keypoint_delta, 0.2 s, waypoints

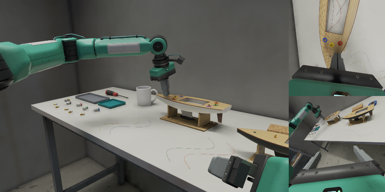R 133 178 232, -1 43 90, 89 42 -19, 110. L 84 234 961, 14 98 13, -70 19 -68, 1. Camera 1153, -1 25 97, 100 4 0

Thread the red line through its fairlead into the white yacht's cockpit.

R500500500500500500500500500 L500497499498500497504498503
